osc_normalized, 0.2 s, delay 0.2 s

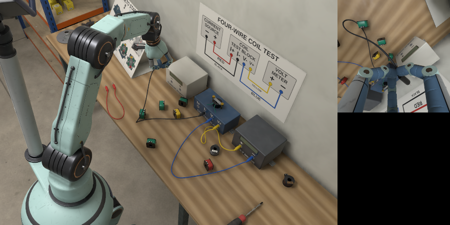R 505 215 242, 19 -3 -98, 96 19 18, 1, tips 0 -1 133, 11 7 134, -11 2 134. Base. Camera -86 -629 1173, 38 51 -77, 80 -60 0

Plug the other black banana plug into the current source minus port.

[0.022, 0.085, -0.271, 0.000, -0.013, 0.045, 1.00, 0.000, 0.000, 0.000, 0.000, 0.000, 0.000, 0.000, 0.000, 0.000, 0.000, 0.000, 0.000]
